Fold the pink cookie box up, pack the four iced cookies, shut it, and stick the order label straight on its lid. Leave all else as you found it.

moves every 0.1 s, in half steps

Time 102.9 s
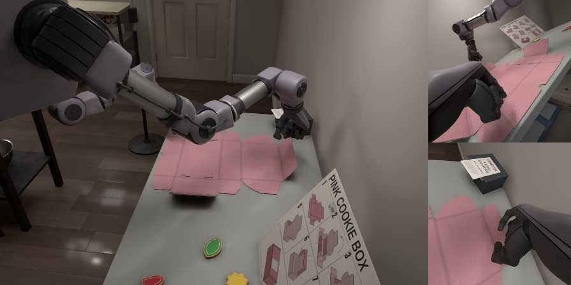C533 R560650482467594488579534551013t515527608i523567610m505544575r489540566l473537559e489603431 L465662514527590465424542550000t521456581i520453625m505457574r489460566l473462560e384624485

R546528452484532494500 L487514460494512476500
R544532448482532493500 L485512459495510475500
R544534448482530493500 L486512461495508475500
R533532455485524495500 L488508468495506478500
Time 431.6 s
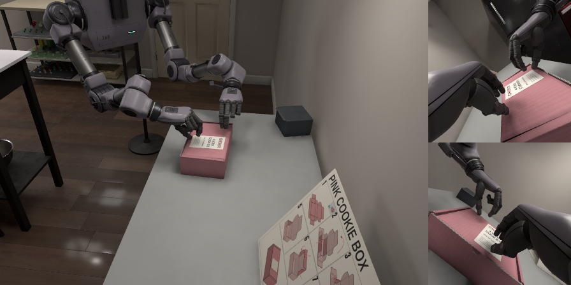C533 R483646489550586501586450503020t514525626i522560625m505560625r489540566l473537560e392645545 L510646504494586449510551585028t511483627i522440625m505440625r489460566l473462560e462638602

R437468496t501498499i501511500m500511500 L508468562t503496498i501490500m500489500
R433466495t501495499i501511500m500511500 L509464566t503497498i501489500m500489500
R436464495t500494499i501508500m500508500 L511464564t502498498
R437466496 L509466563t501500499m500496500
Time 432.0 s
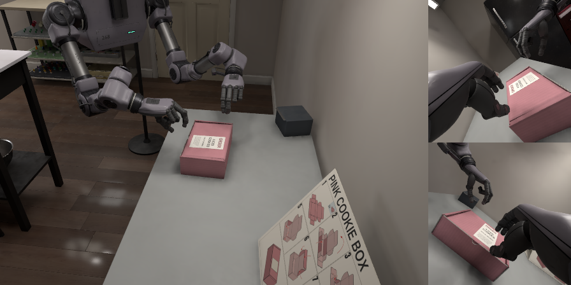C533 R469639487550586501586450503037t515521625i523573625m505573625r489540566l473537560e382649541 L512638517495586449510551585039t514481625i523427625m505427625r489460566l473462560e464643610

R437466496 L509466563
R437468496 L508468562
R436468495 L509466563
R440470496 L507468559
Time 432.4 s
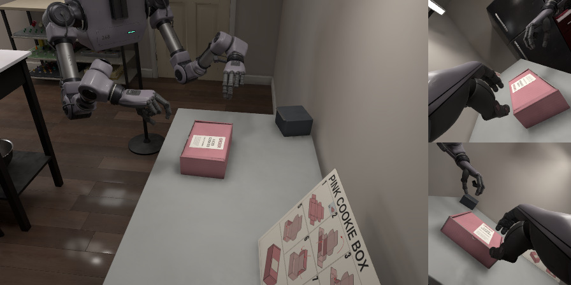C533 R455631486550586501586450503040t515519624i523574625m505574625r489540566l473537560e368649534 L514631531495586449510551585040t515481624i523426625m505426625r489460566l473462560e469646619

R462480499 L504482538
hold
hold
L501498498
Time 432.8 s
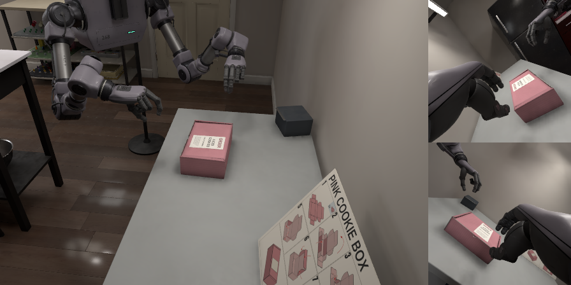C533 R450629486550586501586450503040t515519624i523574625m505574625r489540566l473537560e362648531 L514628536494586449510551585040t515481624i523426625m505426625r489460566l473462560e472647623

hold
hold
hold
L503500500
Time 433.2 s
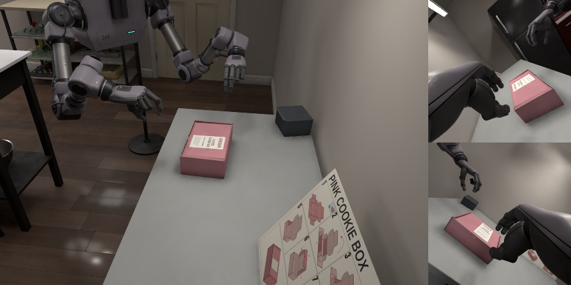C533 R450629486550586501586450503040t515519624i523574625m505574625r489540566l473537560e362648531 L514628536494586449510551585040t515481624i523426625m505426625r489460566l473462560e472647623

hold
hold
hold
L536512489506488505500t500503500i500496500m500496500
L572522480514474512500t500507500i501493500m500493500
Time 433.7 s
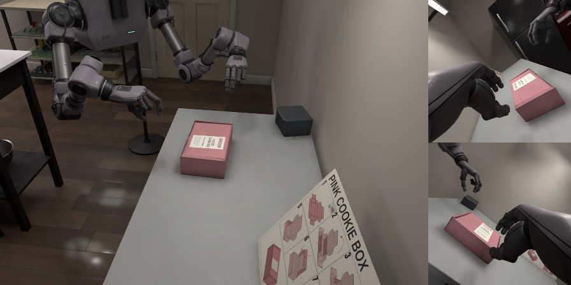C533 R450629486550586501586450503040t515519624i523574625m505574625r489540566l473537560e362648531 L517629536494587451506550587041t515481624i523425625m505425625r489460566l473462560e473646622

L586524479518468513500t500507500i501493500m500493500
L582526484516470511500t500505500
L581528488516468511500
L583528492518466510500
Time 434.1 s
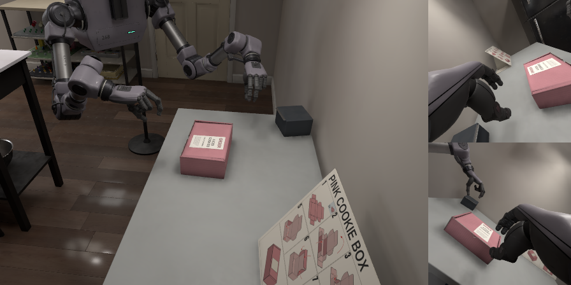C533 R450629486550586501586450503040t515519624i523574625m505574625r489540566l473537560e362648531 L534634532495591460485539591055t515488624i524418625m505418625r489460566l473462560e479638617

L578524495518468507500
L574522500518470507500
L573522504519468506500
L573522510519468506500
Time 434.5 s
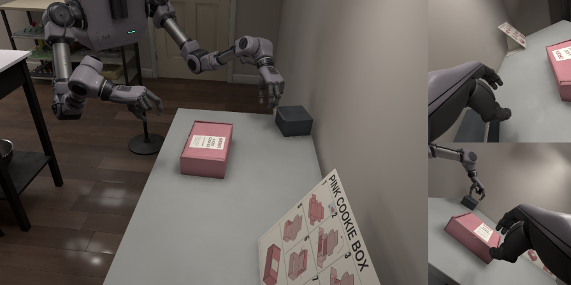C533 R450629486550586501586450503040t515519624i523574625m505574625r489540566l473537560e362648531 L552641533496596473458523588055t515488624i524418625m505418625r489460566l473462560e485629611

L571520513519468503500
L569520517520468501500
L567518523520468501500
L562514526521468500500
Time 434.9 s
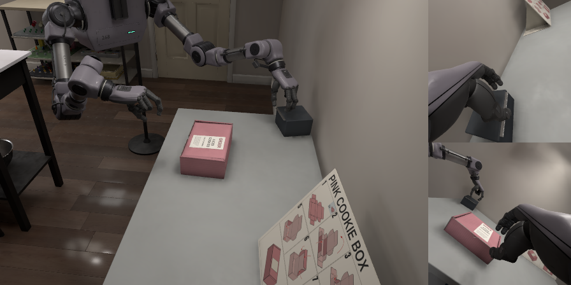C533 R450629486550586501586450503040t515519624i523574625m505574625r489540566l473537560e362648531 L567645537498599486438509578055t515488624i524418625m505418625r489460566l473462560e490618607

L558510531523470498500
L552508531521472497500
L531514522513482498500
L509520508
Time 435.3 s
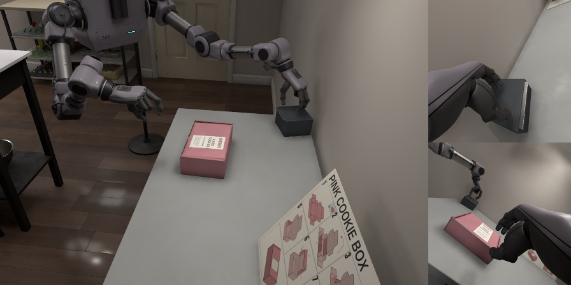C533 R450629486550586501586450503040t515519624i523574625m505574625r489540566l473537560e362648531 L577647543499600499425500566055t515488624i524418625m505418625r489460566l473462560e493608604

L502522501
L500522500501500498500
L497526503
L492532506
